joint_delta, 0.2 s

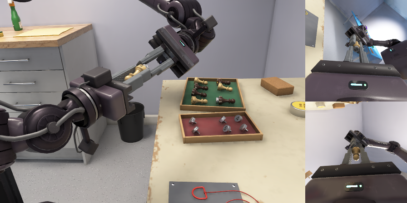R joints 37 -2 -48 71 -47 20 26, 445 284 194, -11 99 11, -99 -12 3, 26. L joints 36 89 -56 94 -24 75 -88, 441 314 198, 11 -98 -14, -68 -18 71, 19. Torso joints 692. Camera 803 -10 350, -67 61 -43, 69 72 -5

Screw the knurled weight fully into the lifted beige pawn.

R482461565465422473729474 L513501489500501498216494
